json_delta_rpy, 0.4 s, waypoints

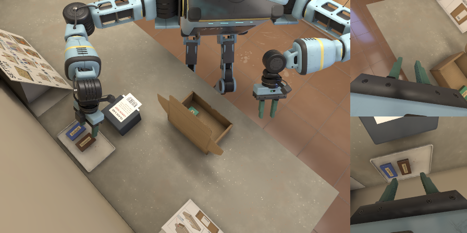R 536 -564 114, 28 -26 -92, 73 69 3, 60. L 518 120 130, 64 1 -77, 2 -100 0, 34. Base. Camera 893 -263 1039, -39 3 -92, 5 100 1

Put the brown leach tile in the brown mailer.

{"right": {"position": {"x": 8.8, "y": -27.2, "z": -22.6}, "rotation": {"roll": -1.6, "pitch": 0.0, "yaw": -1.0}}, "left": {"position": {"x": 0.0, "y": -0.2, "z": -0.5}}, "base": {"forward": 0.0, "left": 0.2, "turn_left": 0.0}}
